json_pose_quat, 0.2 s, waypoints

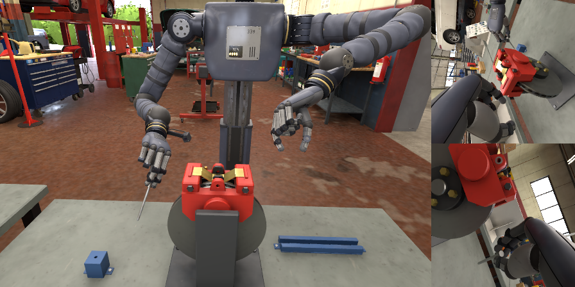R 567 -238 219, 62 -23 -75, 73 53 44, 3, tips 16 37 124, 24 56 125, 6 54 125, -10 43 56, -22 42 51. L 580 99 339, 57 2 -82, -3 100 0, 20, tips 15 -22 124, 15 -71 126, 6 -43 74, -10 -40 66, -21 -39 60. Base. Camera 1110 -53 568, -92 -4 -40, -5 100 2
{"right": {"position": [0.567, -0.238, 0.219], "rotation": [0.348, 0.482, 0.802, 0.063], "gripper": 0.003, "thumb": [0.016, 0.037, 0.124], "index": [0.024, 0.056, 0.125], "middle": [0.006, 0.054, 0.125], "ring": [-0.010, 0.043, 0.056], "little": [-0.022, 0.042, 0.051]}, "left": {"position": [0.580, 0.099, 0.339], "rotation": [0.298, -0.014, 0.955, 0.005], "gripper": 0.020, "thumb": [0.015, -0.022, 0.124], "index": [0.015, -0.071, 0.126], "middle": [0.006, -0.043, 0.074], "ring": [-0.010, -0.040, 0.066], "little": [-0.021, -0.039, 0.060]}, "base": [0.000, 0.000, 0.000]}

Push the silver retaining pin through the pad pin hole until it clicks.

{"right": {"position": [0.551, -0.214, 0.227], "rotation": [0.407, 0.427, 0.804, 0.070], "gripper": 0.000, "thumb": [0.017, 0.053, 0.118], "index": [0.022, 0.049, 0.122], "middle": [0.006, 0.046, 0.120], "little": [-0.021, 0.041, 0.052]}, "left": {"middle": [0.006, -0.044, 0.074], "ring": [-0.010, -0.040, 0.065]}}
